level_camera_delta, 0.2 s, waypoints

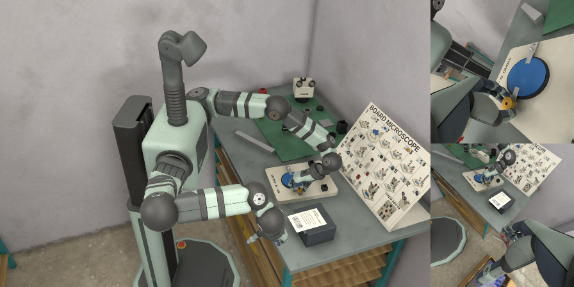R 100 955 716, -46 88 15, 83 35 44, 81, tips 13 -10 103, 18 89 104, 3 90 105, -11 90 102. L 288 1166 1111, -1 100 1, 96 1 -27, 21, tips 13 -22 104, 21 -56 106, 5 -56 106, -9 -36 47. Base. Camera 1209, -2 64 77, 100 4 0

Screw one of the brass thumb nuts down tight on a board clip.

R500500500500500500500t500500500i500500500m500500500r500500500 L500501500500459500501t500501500i500500500m500500500r500500500 B500500500
